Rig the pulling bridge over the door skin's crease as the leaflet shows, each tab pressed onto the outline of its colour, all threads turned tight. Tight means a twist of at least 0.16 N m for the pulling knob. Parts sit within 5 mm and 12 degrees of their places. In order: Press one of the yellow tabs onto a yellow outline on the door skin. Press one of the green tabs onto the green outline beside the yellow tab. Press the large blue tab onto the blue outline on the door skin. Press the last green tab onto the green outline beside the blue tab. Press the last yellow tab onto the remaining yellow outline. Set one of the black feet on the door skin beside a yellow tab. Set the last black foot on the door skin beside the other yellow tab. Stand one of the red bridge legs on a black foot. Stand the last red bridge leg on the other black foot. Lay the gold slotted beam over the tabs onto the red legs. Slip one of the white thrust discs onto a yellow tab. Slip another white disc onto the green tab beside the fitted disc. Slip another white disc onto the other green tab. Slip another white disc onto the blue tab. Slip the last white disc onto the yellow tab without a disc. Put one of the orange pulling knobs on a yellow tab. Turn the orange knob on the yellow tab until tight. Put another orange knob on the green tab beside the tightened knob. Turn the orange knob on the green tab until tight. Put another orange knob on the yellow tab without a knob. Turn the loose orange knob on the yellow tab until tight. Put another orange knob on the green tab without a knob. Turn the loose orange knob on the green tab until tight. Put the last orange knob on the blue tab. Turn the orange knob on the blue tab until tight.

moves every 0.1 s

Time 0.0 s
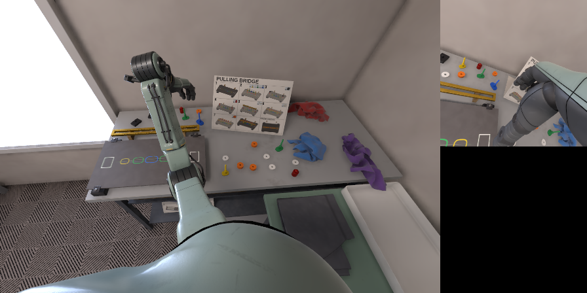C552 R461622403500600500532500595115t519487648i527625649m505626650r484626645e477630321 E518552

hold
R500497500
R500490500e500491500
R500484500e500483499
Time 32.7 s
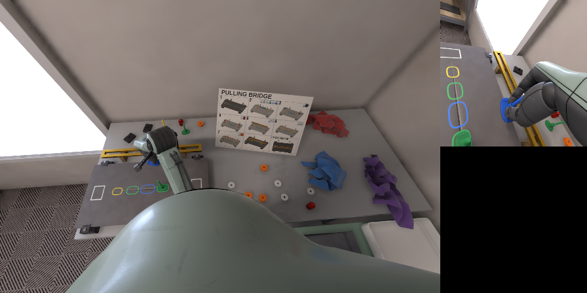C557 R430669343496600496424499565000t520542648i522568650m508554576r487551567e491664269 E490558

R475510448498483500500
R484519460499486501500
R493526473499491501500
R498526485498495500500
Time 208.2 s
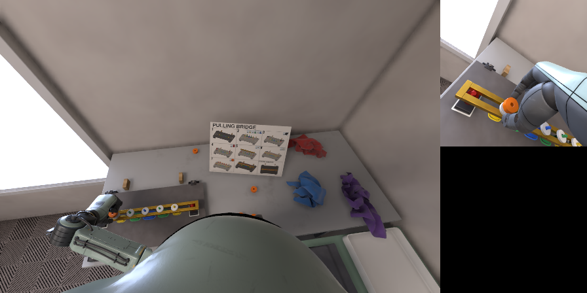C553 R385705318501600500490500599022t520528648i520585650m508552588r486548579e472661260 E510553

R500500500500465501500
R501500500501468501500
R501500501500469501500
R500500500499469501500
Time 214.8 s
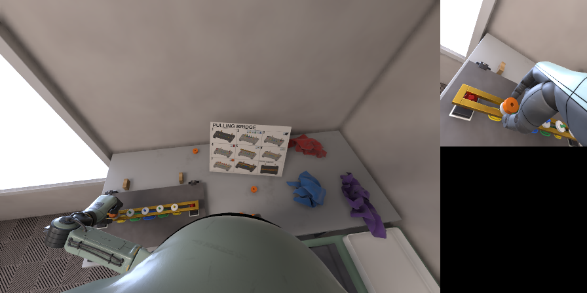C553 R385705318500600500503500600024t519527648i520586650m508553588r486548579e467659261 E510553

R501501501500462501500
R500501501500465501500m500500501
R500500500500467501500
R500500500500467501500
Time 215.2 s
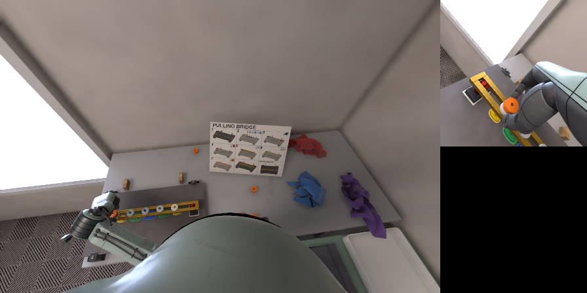C553 R385705318501600500451500587023t519527648i520586650m508552589r486548579e480664259 E510553

R501500501500468501500
R500500501500470501500
R500500501500471501500
R500500501499471501500
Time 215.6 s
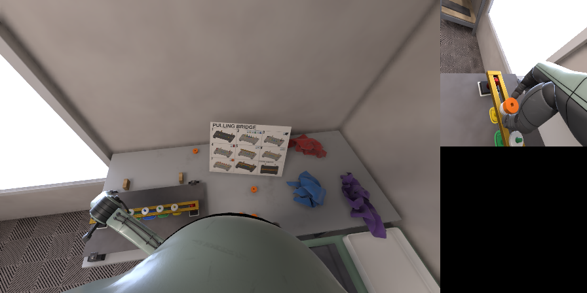C553 R385705318500600501417500555023t519527648i520586650m508552589r486548579e485665260 E510553

R500500500499470501500
R500499500499470501500
R500500501499470500500
R500500501500469500500
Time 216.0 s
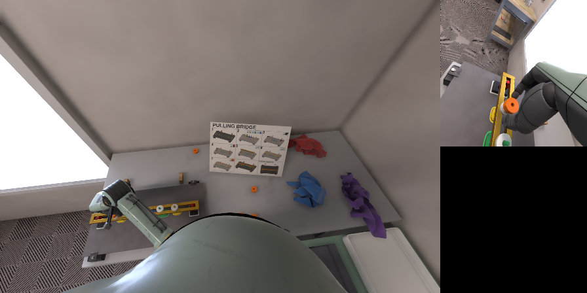C553 R385705318500600501401500511023t519527648i520586650m508552589r486548579e483663266 E510553

R499500500500468500500
R500500500499467500500
R500500501499464499500
R500500501499461499500
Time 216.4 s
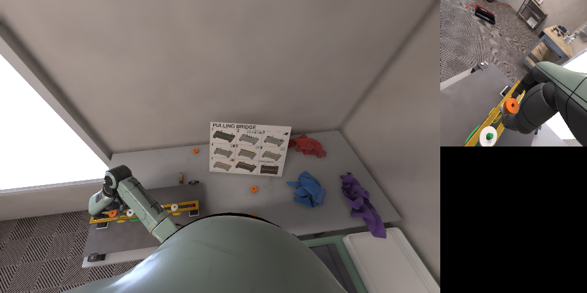C553 R385705318500600501409500458023t519527648i520586650m508552589r486548579e475659276 E510553

R500499501499461499500i500497499
R500499500499467499500
R500499499499475500500t501505499i501494499m500500499r500500499
R500499499499485500500t500502500i500499500m500500501r500500501
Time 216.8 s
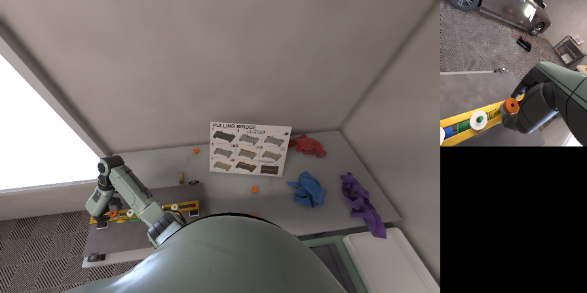C553 R385705318499600501437500422019t520529648i520582649m508552589r486548579e465651286 E510553

Rt500504501i500497501
Rt500502501i500498501m500500501r500500501
Rt500504500i500496500
Rt500506500i501494500
Rt500503499i500496499
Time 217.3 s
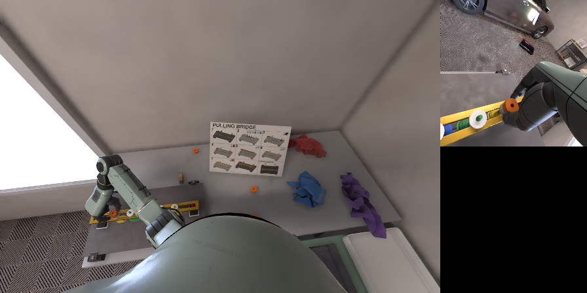C553 R385705318499600500438500421015t520532649i520580650m508552590r486548580e463650287 E510553

Rt500509498i501490498m500500497r500500498
Rt501516495i502483495m500499496r500500496
Rt502520494i503481494
Rt502519495i503481494m500500496r500500496
R500500500500509500500t502520495i503480494m500500496r500500497
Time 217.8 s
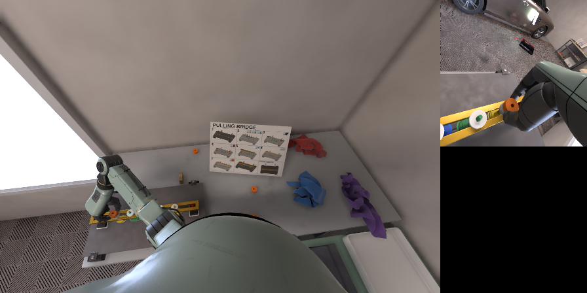C553 R385705318499600500437500422013t520533648i520578650m508552585r486548575e464650287 E510553

R500500500500520500500m500500496r500500497
R501500500500529500500m500500496r500501497
R501500500500536500500
R501500500500538500500m500500496r500501497
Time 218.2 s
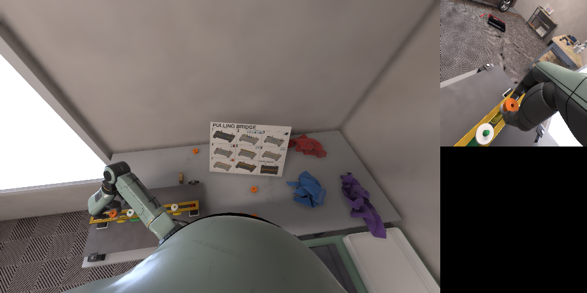C553 R385705318500600500408500460013t519533649i520578650m508552580r486549572e473657279 E510553

R501500500501537500500
R501500500501535500500m500501497r500501497
R501500500501534500500
R501500500501532500500
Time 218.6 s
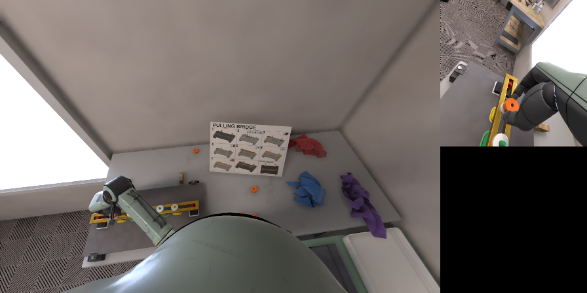C553 R385705318500600500401500513013t519533649i520579650m508553577r486550569e482663268 E510553

R501500500501531500500m500502499r500501498
R501500500500530500500
R501500500500529500500
R501500500501529500500
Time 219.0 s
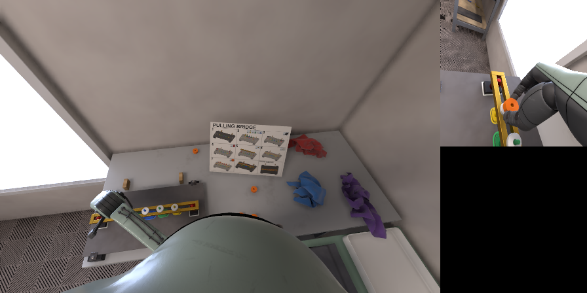C553 R385705318499600499417500556014t519533649i520579650m508554576r486551567e485664262 E510553

R501500500501530500500
R501500499501530499500
R501500499501530499500
R501500500500531499500
